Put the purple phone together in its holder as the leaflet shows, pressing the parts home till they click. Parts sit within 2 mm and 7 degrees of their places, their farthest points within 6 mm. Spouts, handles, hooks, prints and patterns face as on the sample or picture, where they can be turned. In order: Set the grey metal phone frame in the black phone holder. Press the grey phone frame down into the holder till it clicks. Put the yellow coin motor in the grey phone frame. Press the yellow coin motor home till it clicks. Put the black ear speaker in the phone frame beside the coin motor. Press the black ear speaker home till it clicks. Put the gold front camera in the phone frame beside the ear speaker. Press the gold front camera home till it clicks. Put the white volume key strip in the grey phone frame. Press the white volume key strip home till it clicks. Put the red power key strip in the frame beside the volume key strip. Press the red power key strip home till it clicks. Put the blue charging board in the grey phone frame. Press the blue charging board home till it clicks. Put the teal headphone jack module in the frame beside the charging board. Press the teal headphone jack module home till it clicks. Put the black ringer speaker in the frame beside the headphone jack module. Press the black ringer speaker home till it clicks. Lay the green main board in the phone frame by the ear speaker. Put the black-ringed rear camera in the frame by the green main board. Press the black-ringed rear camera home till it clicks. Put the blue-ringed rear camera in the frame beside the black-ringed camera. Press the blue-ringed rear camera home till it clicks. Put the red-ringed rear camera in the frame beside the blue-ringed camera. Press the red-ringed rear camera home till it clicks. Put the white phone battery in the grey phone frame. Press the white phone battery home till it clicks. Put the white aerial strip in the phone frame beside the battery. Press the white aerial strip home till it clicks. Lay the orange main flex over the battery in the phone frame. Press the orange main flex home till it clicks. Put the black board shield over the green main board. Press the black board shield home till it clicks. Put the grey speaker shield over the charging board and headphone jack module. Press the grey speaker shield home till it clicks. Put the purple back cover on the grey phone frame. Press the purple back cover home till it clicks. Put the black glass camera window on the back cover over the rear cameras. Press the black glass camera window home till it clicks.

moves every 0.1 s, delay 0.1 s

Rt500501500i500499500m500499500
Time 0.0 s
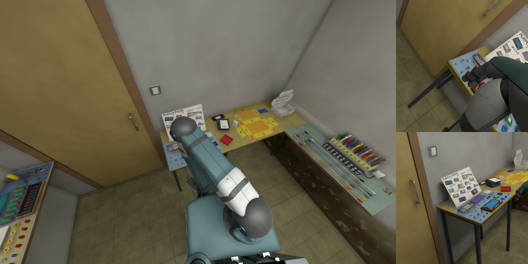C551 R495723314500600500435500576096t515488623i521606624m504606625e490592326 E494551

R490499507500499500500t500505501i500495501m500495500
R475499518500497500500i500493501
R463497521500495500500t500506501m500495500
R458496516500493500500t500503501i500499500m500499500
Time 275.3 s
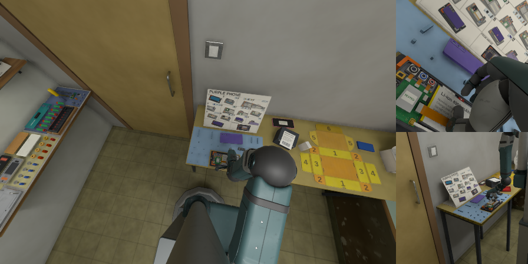C566 R553719301502600507528493596010t517529607i518565608m506543574e546581263 E600566

hold
R500500500
hold
R499500499
R492499496499498500500
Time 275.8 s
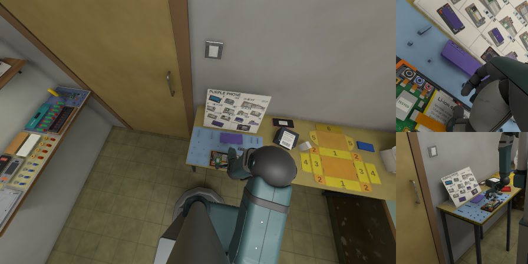C566 R553719302502600507528493596010t517529607i518565608m506543574e546581263 E600566

R484499492499497500500
R477501488498495500500
R474503486498494500500
R477505488498495501500
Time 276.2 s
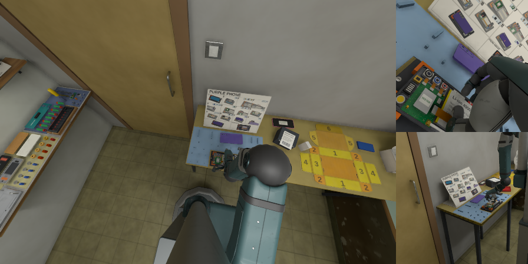C566 R548719299501600505523494597010t517529607i518565608m506543574e543580263 E600566

R483506491499497501500
R490505495
R495504498500499500500
hold
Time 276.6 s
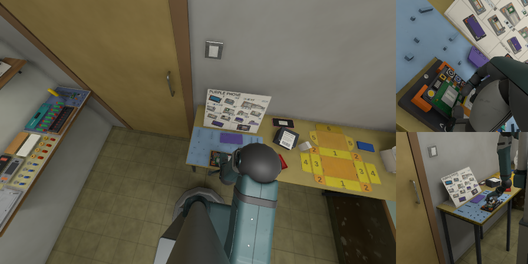C566 R540722295500600504518496598010t517529607i518565608m506543574e539582265 E600566

R499500501
R500500502
R501500503
R501500503
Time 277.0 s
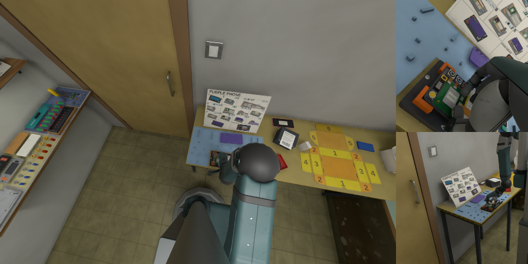C566 R540722296500600504518496598010t517529607i518565608m506543574e539582265 E600566

hold
hold
hold
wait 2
R500498499
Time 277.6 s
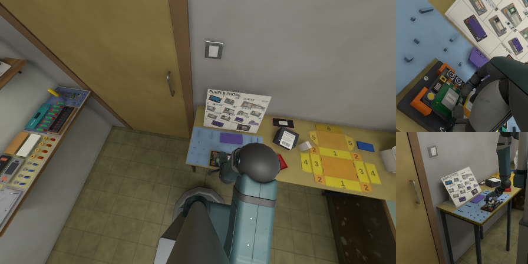C566 R540722296500600504518496598010t517529607i518565608m506543574e539582265 E600566

R501496498t501500499
R507495501500502500500
R514496506501503500500
R522496510502505500500t499500500
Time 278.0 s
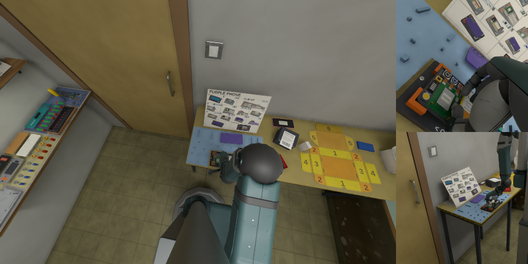C566 R542720297500600504519496598010t518529606i518565608m506543574e540581264 E600566

R526497512502506500500
R524498511502505500500
R519499508501504499500
R511499504
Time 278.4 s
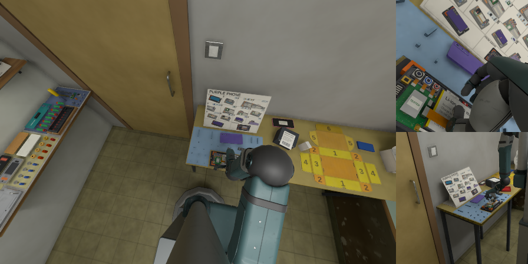C566 R552719302501600507527493596010t517529606i518565608m506543574e545581263 E600566

R504499501
hold
hold
R499502492
R497504486
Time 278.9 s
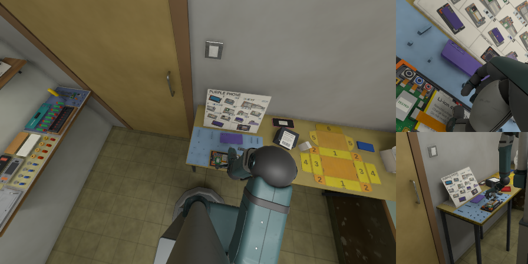C566 R554719302502600507528493596010t517529606i518565608m506543574e546581263 E600566

R498505488
R499505494
R500505498
R500506498
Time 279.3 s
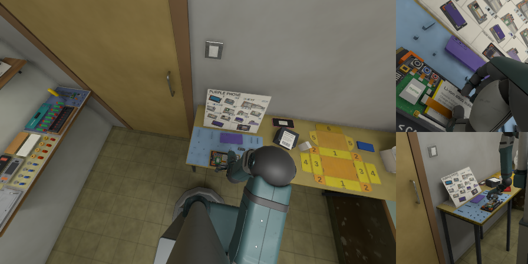C566 R553721298502600507528493596010t517529606i518565608m506543574e547582263 E600566

R500507498
R500508499
Rt501498503
hold
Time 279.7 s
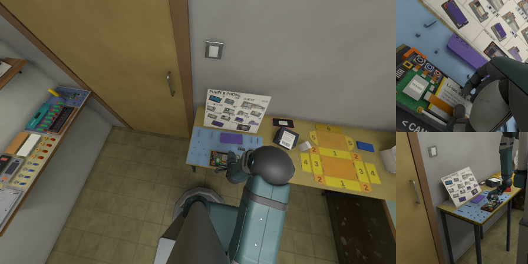C566 R553723298502600507528493596009t517530604i518565608m506543574e547584264 E600566

hold
R500494502498500501500t501497504
R501483504496500501500t501496505
R501478509496500501500t500498502
R501479511496500501500t499501499
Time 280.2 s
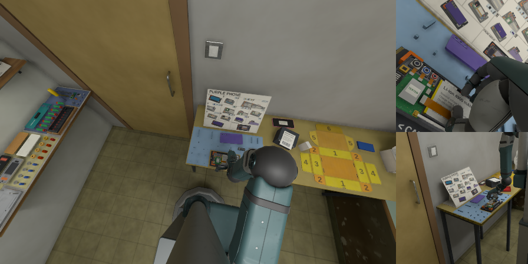C566 R553719298501600504528496596011t518528608i518565608m506543574e547580262 E600566

R501488508
R501496503
hold
hold
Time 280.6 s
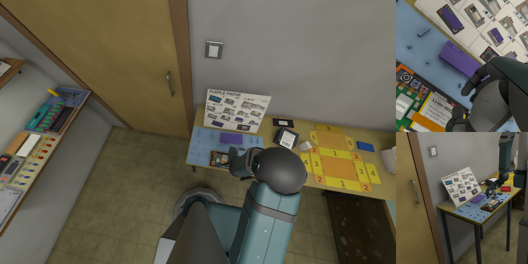C566 R553714301500600500528500596010t517529607i518565608m506543574e546574260 E600566

hold
Rt501497504i499504506m500500504
Rt501487513i498516515m499505523
Rt499472517i501531516m498528544
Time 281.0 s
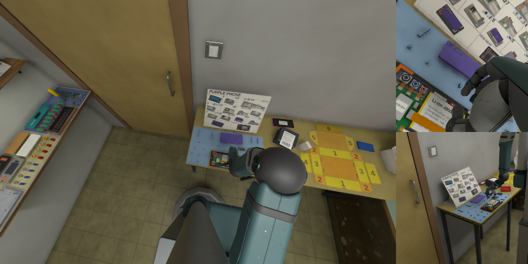C566 R554714301500600500528500596011t517528608i517566610m506543575e546574260 E600566

Rt500466512i503533508m497552543
Rt499473503i505521501m497551525
Rt498486499i504509499m501536507
Rm501518500
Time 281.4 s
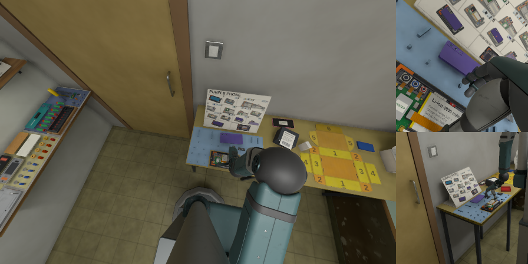C566 R554714301500600500528500596088t517493625i519603625m503589625e546574260 E600566

hold
R500500501t499505501i500495501m500494500
R501501505t500511501i500488501m500488500
R501502508500499500500t500514501m500488500
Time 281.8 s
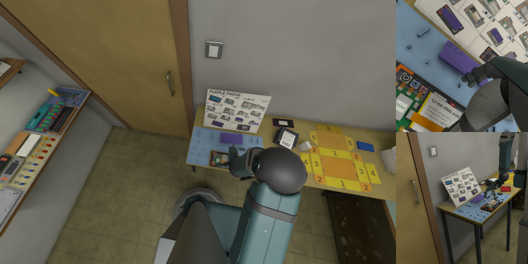C566 R554714301500600500528500596096t515490624i521603625m504604625e546574260 E600566

Rt500512500i500492499m500488500
R500500502500500500500t500511500i500492499m500488500
Rt500511500i500490500m500488500
Rt500510500i500489500m500495500
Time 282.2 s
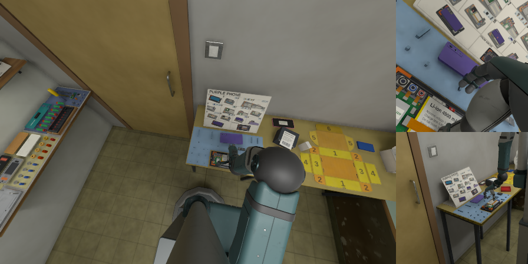C566 R554714303500600500527500596067t515506625i521589626m504587625e546575260 E600566

Rt500503500i500496500m500495500
R494499500500498500500t500502500i500496500m500496500
R483497502500496500500t500500499i500499500m500499500
R473496505500494500500t500502500i500497500m500500499
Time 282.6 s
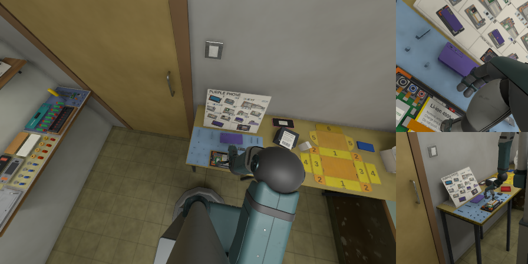C566 R553714304500600500526500596051t515513625i521580626m504579625e545575260 E600566

R466497506500492500500t500501500m500499500
R466498506500492500500t500502500m500498500
R471499505500493500500t500502500i500498500m500499500
R480499503500495500500t500501500i500500499
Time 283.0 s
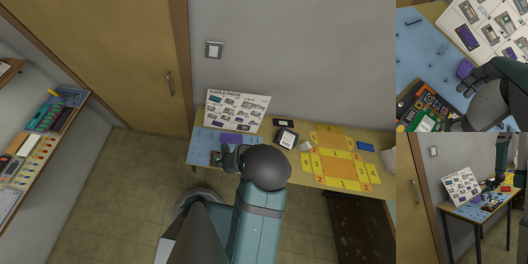C566 R540713306500600500516500599048t515515624i521578626m504578625e537573261 E600566

R490500501i500501500
Ri500501500
R499500500
hold
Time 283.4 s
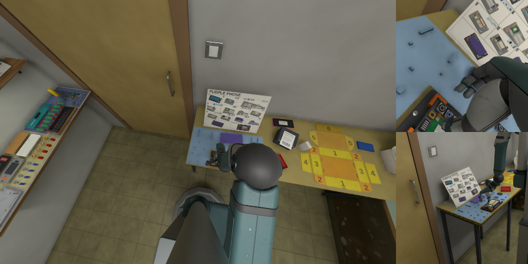C566 R535713307500600500511500599047t516516624i521578625m504578625e534573262 E600566

hold
hold
B506500500
B516500500
B529500499
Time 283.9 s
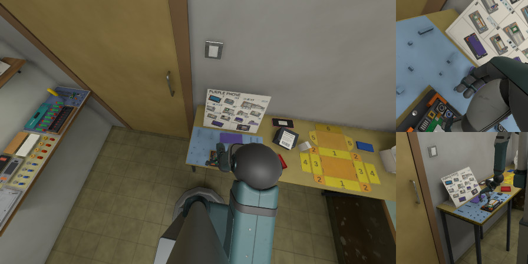C566 R536713307500600500512500599047t516516624i521578625m504578625e534573262 E600566

B540500499
B549500499
B556500499
B561500499
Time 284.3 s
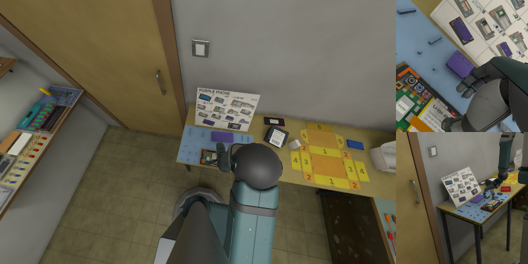C566 R535713307500600500512500599047t516516624i521578625m504578625e531573262 E600566

B565500499
B566500498
B566500498
B562500498
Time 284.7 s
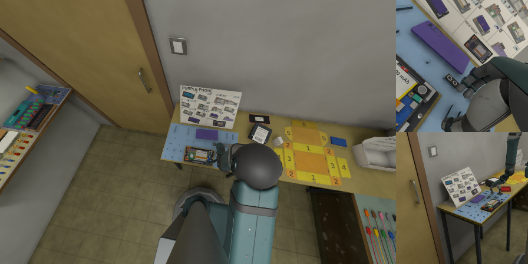C566 R535713307500600500512500599047t516516624i521578625m504578625e530573263 E600566

B557500499
B549500499
B540500499
B530500499
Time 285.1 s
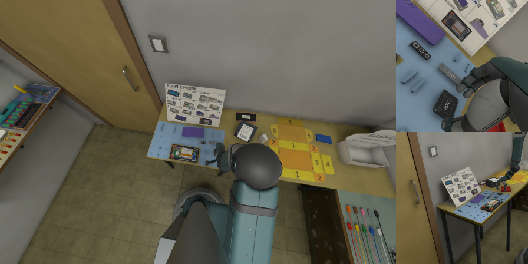C566 R535713307500600500512500599047t516516624i521578625m504578625e531573262 E600566

B519500500
hold
hold
R497500501 B500500500
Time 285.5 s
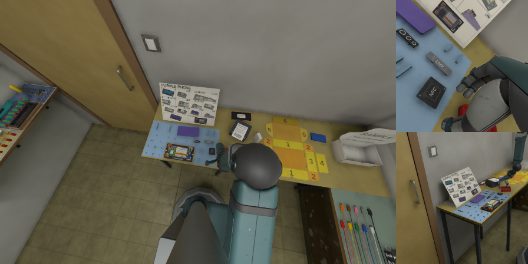C566 R535713307500600500512500599047t516516624i521578625m504578625e533573262 E600566

R492502508500498500500
R486505514500495500500
R484508515500495499500
R487509511500496499500
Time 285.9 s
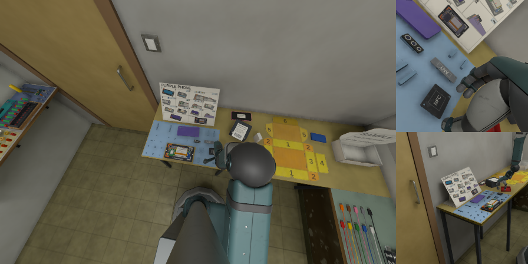C566 R531714311501600500507500600047t516516624i521578625m504578625e531575263 E600566

R493507506
hold
R499500500
hold
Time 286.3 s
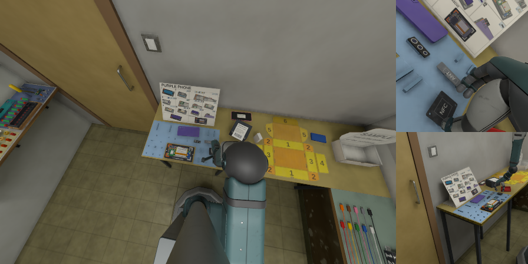C566 R528717313501600500505500600047t516516624i521578625m504578625e529578264 E600566

hold
R498503499
R496507499
R496510499500500500500
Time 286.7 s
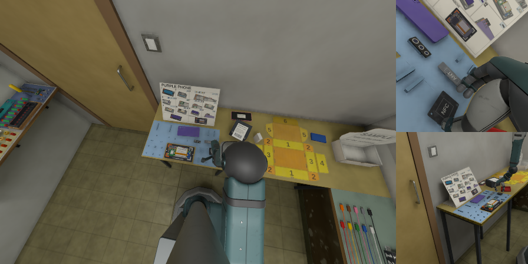C566 R528718313501600500504500600047t516516624i521578625m504578625e529578265 E600566

R497511499
R499509499
R500506500
hold
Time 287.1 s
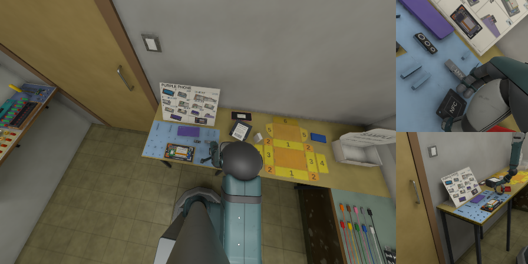C566 R527722313500600500504500600047t516516624i521578625m504578625e529582266 E600566

hold
Rt500505500i500495500m500495500
hold
Ri500495500
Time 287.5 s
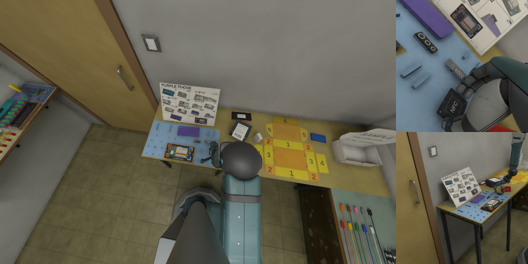C566 R527722313500600500504500600042t516518624i521575625m504575625e529583266 E600566

R499500500500500500500t500504500i500499500m500496500
Rt499504500i500501500m500496500
Rt499504500m500499500
Rt500501500i500499500
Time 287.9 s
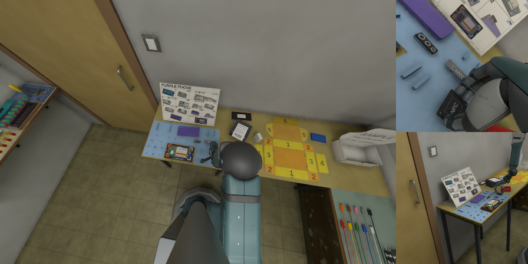C566 R527722313500600500504500600036t515522625i521574626m504572625e529583266 E600566

Rt500505499i500495499m500499500
Rt500508498i500493499m500497499
Rt500510498i500493499
Rm500496499
R500498499t501510498
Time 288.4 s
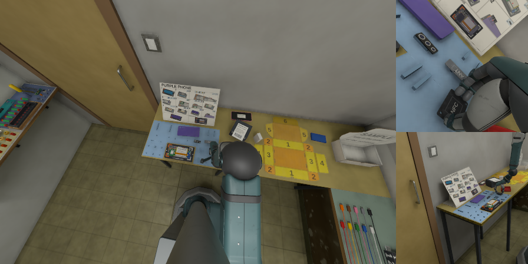C566 R527722313500600500504500600034t515522624i521570625m504572625e529583266 E600566

R500494499
R500486497
R500480493
R498481488
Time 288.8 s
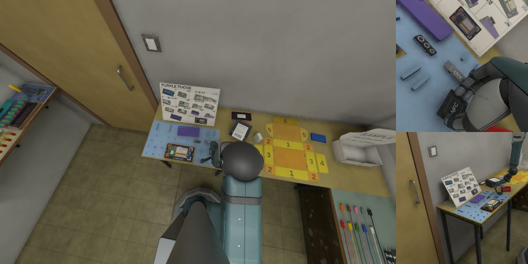C566 R527719312500600500504500600034t515522624i521570625m504573625e528580265 E600566

R497486485500500501500
R498492490
hold
R500500500500500500500
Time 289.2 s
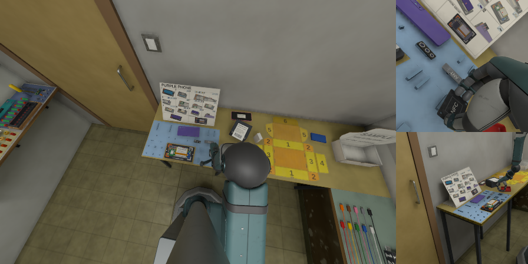C566 R526713307500600500504500600034t515522624i521570625m504573625e528573262 E600566

hold
hold
B494500500
B484500500
